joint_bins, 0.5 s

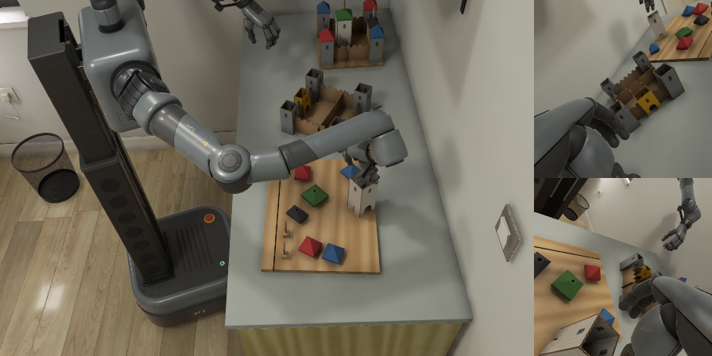R joints 42 68 -28 69 113 -93 -106, 578 -420 191, 24 8 -97, -28 96 1, 73, tips 17 2 123, 28 91 125, 6 91 124, -13 40 66. L joints 37 96 -50 132 86 -36 1, 488 230 192, 1 0 -100, -67 74 0, 45, tips 17 -16 123, 26 -78 124, 6 -78 124, -15 -78 121. Torso joints 700. Base. Camera 155 -1202 1232, 13 63 -77, 95 -29 -8

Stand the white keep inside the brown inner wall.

127 127 128 126 127 129 126 194 128 128 128 128 128 128 128 128 128 128 128 128 128 128 128 128 128 128 128 121 128 128 128 128 128 128 128 128 128 128 128 128 128 128 128 128
